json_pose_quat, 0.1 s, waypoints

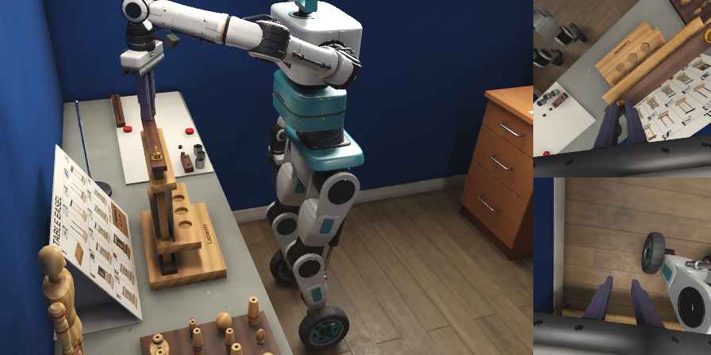R 20 -341 467, 0 0 -100, 0 100 0, 36. L 580 279 1167, 1 0 -100, 53 85 1, 13. Base. Camera 651 1476 1728, -26 -80 -54, -96 29 3
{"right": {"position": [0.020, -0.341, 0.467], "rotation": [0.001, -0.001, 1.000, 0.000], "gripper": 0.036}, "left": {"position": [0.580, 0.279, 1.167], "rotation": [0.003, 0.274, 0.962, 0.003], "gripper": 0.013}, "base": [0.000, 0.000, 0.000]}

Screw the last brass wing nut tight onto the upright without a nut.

{"left": {"position": [0.581, 0.278, 1.167], "rotation": [-0.002, 0.573, 0.819, 0.003], "gripper": 0.000}}
